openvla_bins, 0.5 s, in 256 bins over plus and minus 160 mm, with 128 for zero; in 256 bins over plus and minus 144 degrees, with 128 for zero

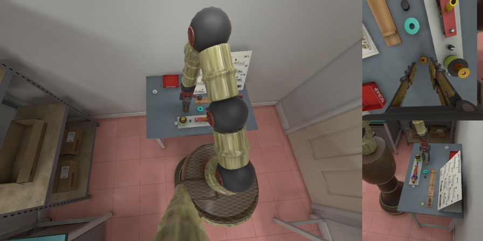R 37 -97 1056, -1 35 94, -14 93 -35, 35. Camera 1021, 0 -36 -93

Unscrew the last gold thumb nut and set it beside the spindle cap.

166 126 95 128 143 166 67
